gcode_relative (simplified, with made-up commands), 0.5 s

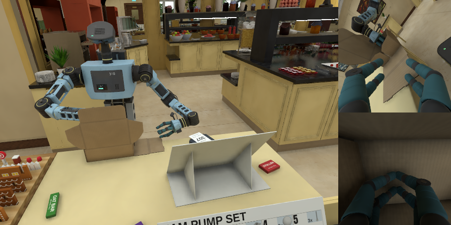R 425 -7 816, -1 7 -100, -14 99 7, 0, tips 19 -3 129, 19 8 129, -19 10 130, -19 0 129. L 317 317 853, 23 -94 -25, -61 6 -79, 45, tips 19 31 131, 19 -31 131, -19 -31 131, -19 31 131. Base. Camera 1369 351 1491, -90 2 -44, 4 100 -3

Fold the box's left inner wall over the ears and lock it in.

T1 G91 G1 X0.6 Y0.5 Z0.4 A0.2 B-0.1 C0.0 S0.0
T1 M100 (thumb) 0.0 -5.4 4.2
T1 M100 (index) 0.0 6.2 6.1
T1 M100 (middle) 0.0 4.9 6.4
T1 M100 (ring) 0.0 -11.9 7.6
T2 G91 G1 X-18.4 Y18.2 Z-54.3 A7.6 B-18.5 C-2.3 S46.3
